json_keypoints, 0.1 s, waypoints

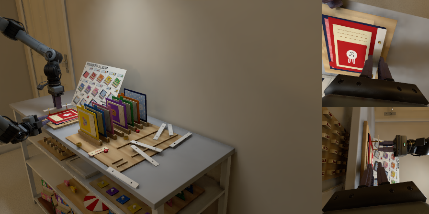R 284 -2 45, 86 50 -6, -5 20 98, 15. L 403 109 60, 0 -1 -100, 0 100 -1, 19. Base. Camera -167 -1313 555, 66 67 -34, 71 -71 -1
{"right": {"points": [180.1, -62.0, 51.7, 284.5, -5.1, 27.6, 282.7, 1.8, 62.2]}, "left": {"points": [403.2, 110.0, 179.6, 402.8, 128.9, 59.5, 402.9, 89.9, 59.7]}, "base": [0.0, 0.0, 0.000]}

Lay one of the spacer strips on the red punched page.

{"right": {"points": [179.9, -61.9, 50.5, 284.2, -4.8, 26.7, 282.6, 1.7, 61.5]}, "left": {"points": [405.0, 111.9, 169.6, 404.1, 128.0, 49.5, 404.4, 93.7, 49.8]}, "base": [0.0, 0.6, 0.000]}
